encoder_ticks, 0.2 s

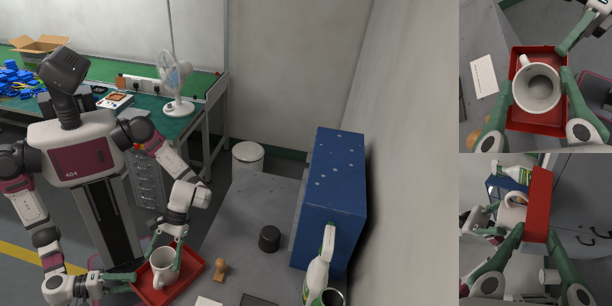R joints 17 -4 73 -99 66 2, 478 43 879, 30 95 -11, -4 -10 -99, 36. L joints 34 31 101 -121 98 -24, 494 143 951, 37 -50 -79, -80 -61 1, 81. Torso joints 709. Camera 1044 90 1743, -71 35 -61, 44 90 0
2240,2006,2873,920,2802,2066,36,2436,2398,3194,675,3158,1771,81,709

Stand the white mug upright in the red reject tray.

2239,2004,2871,929,2802,2058,0,2435,2400,3195,677,3158,1772,100,709
